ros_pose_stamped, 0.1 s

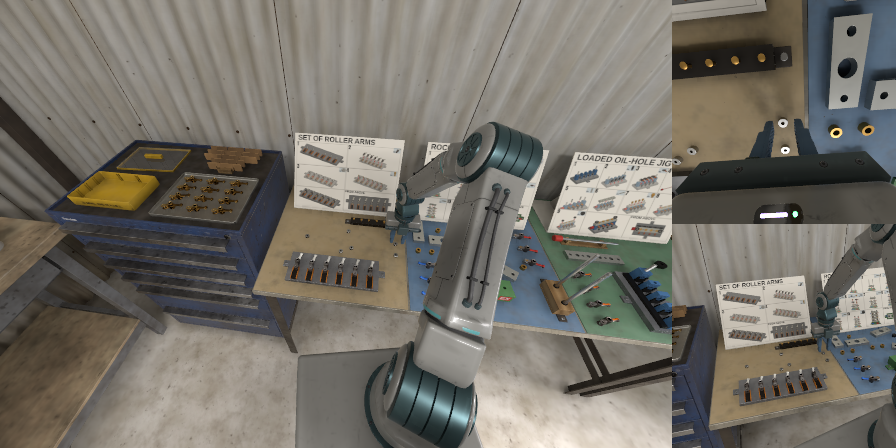R 561 -122 29, -1 0 -100, -21 -98 0, 29. Base. Head -4 48. Camera 2 144 756, 67 -5 -74, -7 -100 0
pose: {position: {x: 0.5611, y: -0.1225, z: 0.0294}, orientation: {x: -0.994, y: 0.105, z: 0.003, w: 0.002}}
gripper: {position: 0.0287}
base: {forward: 0.0000, left: 0.0000, turn_left: 0.000}
head: {pan: -0.072, tilt: 0.838}

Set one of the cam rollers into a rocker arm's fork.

pose: {position: {x: 0.5603, y: -0.1209, z: 0.0263}, orientation: {x: -0.994, y: 0.105, z: 0.003, w: 0.002}}
